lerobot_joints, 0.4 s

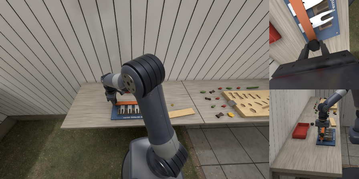R joints -39 37 85 0 58 134, 423 293 89, 0 0 -100, -100 10 0, 38. Torso joints 499. Base. Camera 20 152 673, 66 -3 -75, -4 -100 0
{"j1.pos": -38.9, "j2.pos": 36.8, "j3.pos": 84.6, "j4.pos": -0.1, "j5.pos": 58.4, "j6.pos": 134.4, "grip.pos": 35, "t1.pos": 499.2, "forward.pos": 0.0, "left.pos": 0.0, "turn_left.pos": 0.0}

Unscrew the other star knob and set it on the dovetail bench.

{"j1.pos": -38.9, "j2.pos": 36.7, "j3.pos": 84.7, "j4.pos": 0.1, "j5.pos": 58.5, "j6.pos": 78.6, "grip.pos": 26, "t1.pos": 499.2, "forward.pos": 0.0, "left.pos": 0.0, "turn_left.pos": 0.0}
